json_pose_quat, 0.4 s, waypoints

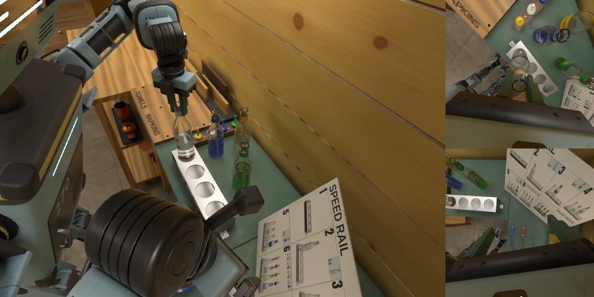R 451 -261 1188, 34 25 -91, 60 -80 0, 110. L 375 199 1114, 1 0 -100, 83 -56 1, 27. Base. Camera 429 -407 1578, 9 68 -73, 99 -12 1
{"right": {"position": [0.451, -0.261, 1.188], "rotation": [0.067, -0.927, -0.306, -0.206], "gripper": 0.110}, "left": {"position": [0.375, 0.199, 1.114], "rotation": [0.005, 0.883, 0.468, 0.005], "gripper": 0.027}, "base": [0.000, 0.000, 0.000]}

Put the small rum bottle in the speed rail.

{"right": {"position": [0.451, -0.262, 1.187]}, "left": {"position": [0.375, 0.199, 1.109], "gripper": 0.000}}
